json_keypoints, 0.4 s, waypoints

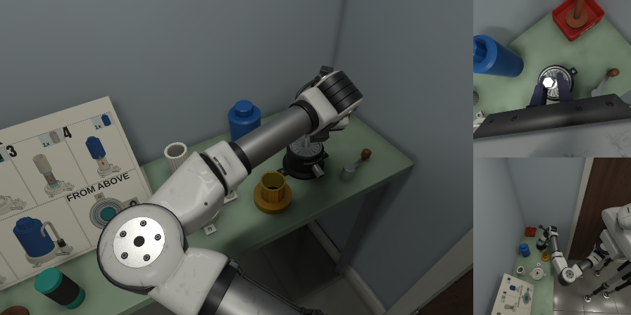R 694 -260 119, 47 -30 -83, -54 -84 0, 20. Camera 349 152 601, 58 -35 -73, -58 -81 -7
{"arm": {"points": [638.0, -223.8, 218.6, 704.8, -243.3, 118.8, 683.3, -276.5, 118.8]}}

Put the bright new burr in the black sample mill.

{"arm": {"points": [638.2, -223.9, 218.7, 711.4, -233.2, 118.8, 676.9, -286.6, 118.7]}}
